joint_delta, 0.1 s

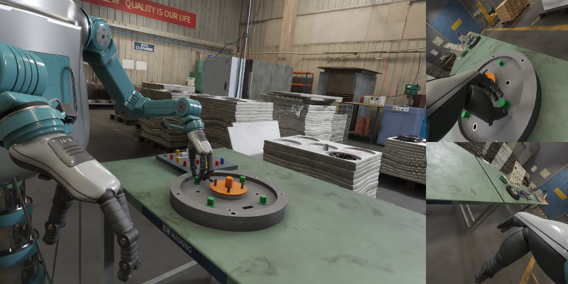R joints 19 11 -11 121 6 -96 15, 473 -206 137, 0 0 -100, 100 0 0, 96, tips 15 -12 123, 21 106 124, 4 106 125. L joints -4 44 0 114 54 -63 -16, 401 323 56, 0 0 -100, -85 52 0, 24, tips 15 -27 124, 24 -66 125, 7 -67 125. Torso joints 352. Base. Camera 693 -434 342, -31 93 -21, 94 34 9

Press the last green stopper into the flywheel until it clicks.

L524502491506498481517501t500500500i500500500m500500500 B500500500
